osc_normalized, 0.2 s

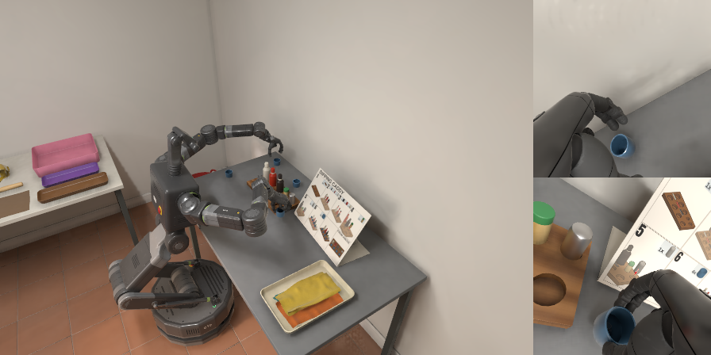R 503 -266 79, 0 0 -100, 95 -31 0, 40, tips 16 18 124, 24 73 125, 6 74 125, -10 42 56, -22 42 51. L 727 151 145, 0 -1 -100, -99 -13 0, 64, tips 15 -7 124, 24 -87 126, 7 -87 126, -10 -40 66, -21 -40 59. Base. Camera -231 -1437 1281, 40 71 -58, 86 -50 -2

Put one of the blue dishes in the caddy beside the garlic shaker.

[0.042, 0.114, -0.003, 0.003, -0.009, -0.194, 0.47, 0.000, 0.000, 0.000, 0.000, 0.000, 0.000, 0.000, 0.000, 0.000, 0.000, 0.000, 0.000, 0.000, 0.000, 0.000, 0.117, 0.159, -0.117, -0.001, 0.001, 0.051, -0.36, 0.000, 0.000, 0.000, 0.000, 0.000, 0.000, 0.000, 0.000, 0.000, 0.000, 0.000, 0.000, 0.000, 0.000, 0.000, 0.000, 0.000, 0.000]
